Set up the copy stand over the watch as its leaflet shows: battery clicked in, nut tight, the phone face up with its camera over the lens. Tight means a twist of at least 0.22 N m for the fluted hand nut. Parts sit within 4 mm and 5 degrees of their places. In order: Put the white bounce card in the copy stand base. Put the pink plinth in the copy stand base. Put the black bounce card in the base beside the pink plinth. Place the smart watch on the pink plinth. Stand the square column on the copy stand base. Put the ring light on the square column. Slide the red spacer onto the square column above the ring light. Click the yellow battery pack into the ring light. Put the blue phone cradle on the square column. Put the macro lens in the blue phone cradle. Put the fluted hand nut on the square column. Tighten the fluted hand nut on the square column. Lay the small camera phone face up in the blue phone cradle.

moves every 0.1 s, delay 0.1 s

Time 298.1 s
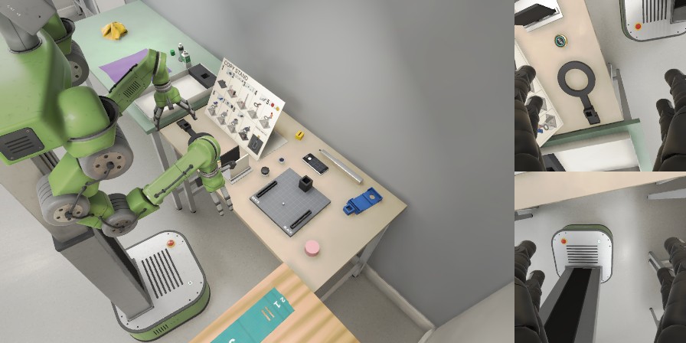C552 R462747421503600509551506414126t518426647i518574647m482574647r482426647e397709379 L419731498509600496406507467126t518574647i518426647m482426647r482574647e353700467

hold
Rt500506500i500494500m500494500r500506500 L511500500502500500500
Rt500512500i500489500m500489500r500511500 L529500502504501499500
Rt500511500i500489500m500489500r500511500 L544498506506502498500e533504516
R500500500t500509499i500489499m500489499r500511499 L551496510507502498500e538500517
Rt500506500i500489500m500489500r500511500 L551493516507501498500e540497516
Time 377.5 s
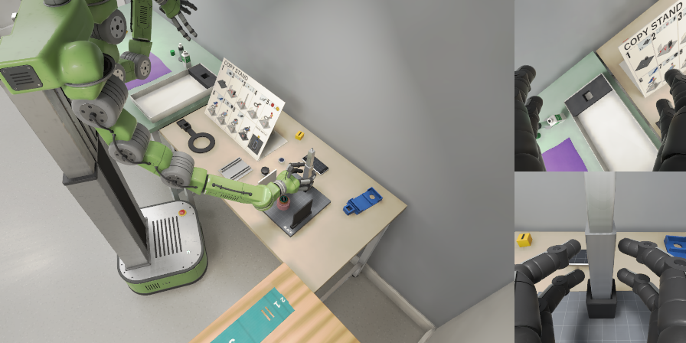C552 R548767460573524564566499425040t519472646i518528646m482528646r482473646e433718426 L431689603556579525505526404126t518574647i518426647m482426647r482574647e379701545

hold
Rr500499500
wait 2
R488491492t500497500i500503500m500504500r500497500
R477483485r500497500
R469480487498499500500r500497500
R467480497496497500500
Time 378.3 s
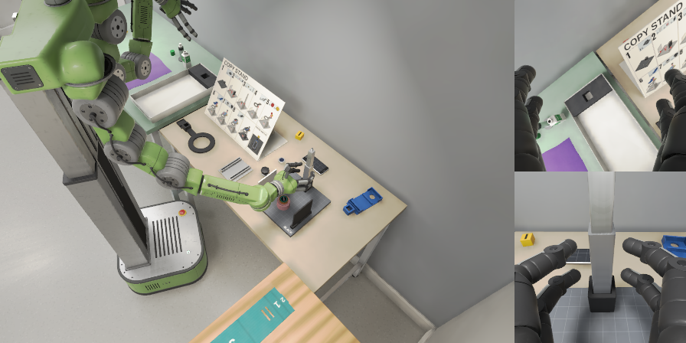C552 R544764457573525564566499425047t519468647i518532647m482532646r482469647e427720425 L431689603556579525505526404126t518574647i518426647m482426647r482574647e379701545

R465483511492495501500
R464488524489493502500
R464494534487491502500
R464499540486490502500
R465503542486489502500
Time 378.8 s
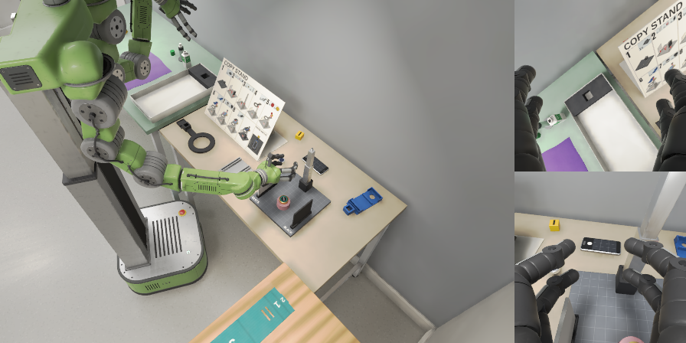C552 R526758464566537565573490432049t519467647i518533647m482533646r482467647e409720428 L430689603556579525505526404126t518574647i518426647m482426647r482574647e379701545

R466506542486488502500
R466510542487488502500
R466512541487488502500
R465513539488487503500
R465512538488487502500
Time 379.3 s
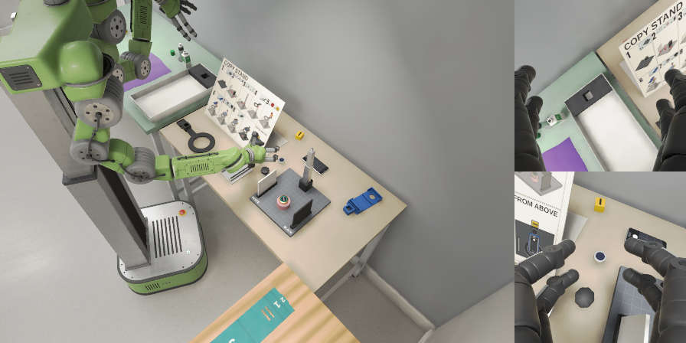C552 R509762487552556565585478451049t519467647i518533647m482533646r482467647e401718430 L431689603556579525505526404126t518574647i518426647m482426647r482574647e379701545

R463514536489487502500
R462514536489486502500
R460515534489486503500
R459514533489485503500
R458513531490485503500
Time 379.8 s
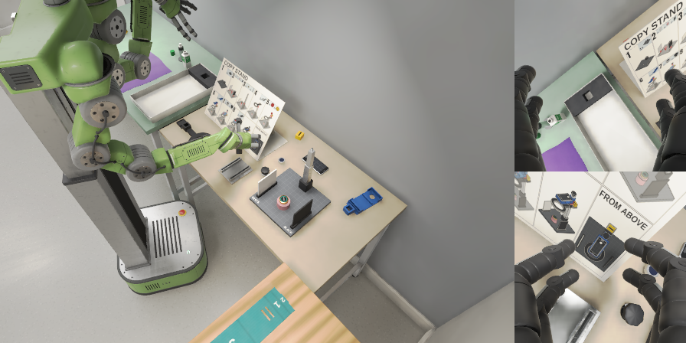C552 R490770507534571562594475478049t519467647i518533647m482533646r482467647e401716432 L431689603556579525505526404126t518574647i518426647m482426647r482574647e379701545

R457513530491485503500
R455512528491485503500
R454510526492485504500
R453510525492484504500
R453508524492484504500
